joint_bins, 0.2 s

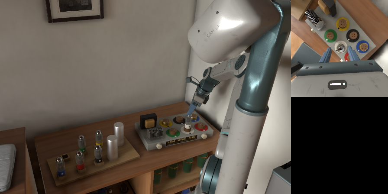R joints 58 49 32 85 -4 47 -77, 584 -310 170, 27 24 -93, 68 -74 1, 54. Torso joints 495. Base. Camera -322 501 921, 74 -45 -50, -50 -87 3

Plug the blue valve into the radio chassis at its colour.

127 107 129 139 134 133 142 125 128 128 128 128
